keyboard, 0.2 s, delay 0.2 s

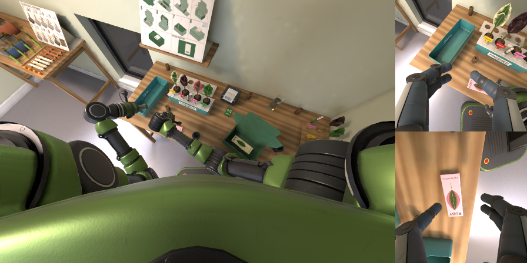R -172 798 340, 0 100 0, -25 0 -97, 73, tips 0 -46 145, 12 44 147, -12 44 147. L -319 619 392, 0 77 64, 100 0 0, 34, tips 0 26 145, 12 -25 147, -12 -25 146. Base. Head 0 69. Camera 910, 0 93 36, 100 0 0

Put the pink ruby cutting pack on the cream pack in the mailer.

R> a1 w5
